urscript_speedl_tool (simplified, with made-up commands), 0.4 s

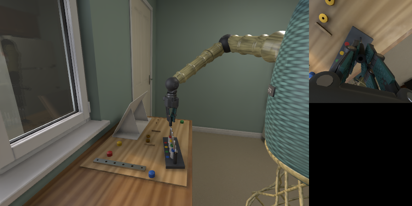R 113 386 940, 1 100 -1, 97 -1 26, 15. Base. Camera 563, 0 28 96, 100 -1 0

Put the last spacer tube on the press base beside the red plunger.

speedl(in_tool([-0.002, 0.003, 0.018, -0.02, 0.00, 0.00]), a=5)
rq_move(255)
set_base([0.000, 0.000, 0.000])
